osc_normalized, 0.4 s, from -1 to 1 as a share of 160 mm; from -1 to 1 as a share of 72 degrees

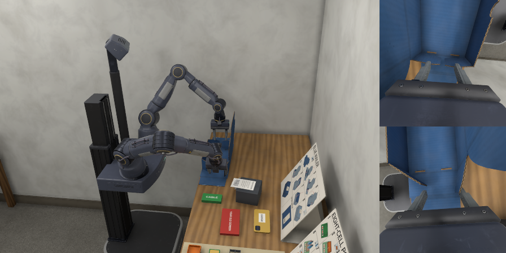R 516 -66 38, 1 48 -88, 100 -3 0, 80. L 498 244 80, 2 0 -100, -100 -1 -2, 60. Base. Camera 711 -1629 1127, -19 87 -45, 98 18 -6

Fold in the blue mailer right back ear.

[-0.141, 0.364, 0.019, -0.157, 0.003, -0.002, -0.82, -0.001, -0.003, 0.001, 0.000, 0.000, 0.000, -0.13, 0.000, 0.000, 0.000]
